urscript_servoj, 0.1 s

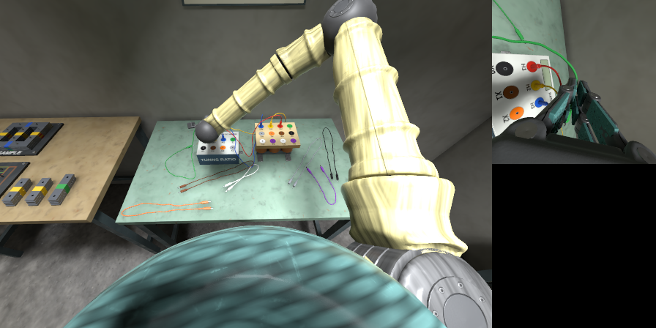R joints 110 21 46 113 31 70 62, 822 -44 238, 84 -10 -53, 41 -51 76, 5. Torso joints 789. Base. Head -16 53. Camera 122 -21 809, 58 -17 -80, -28 -96 0
servoj([1.9249, 0.3686, 0.8073, 1.9757, 0.5353, 1.2142, 1.0859])
rq_move(244)
set_torso([0.789])
set_base([0.000, 0.000, 0.0000])
set_head([-0.2792, 0.9242])

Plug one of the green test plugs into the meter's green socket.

servoj([1.8285, 0.4682, 0.8328, 2.0329, 0.2712, 1.4198, 1.4190])
rq_move(255)
set_base([0.000, 0.000, -0.0004])
set_head([-0.2780, 0.9240])
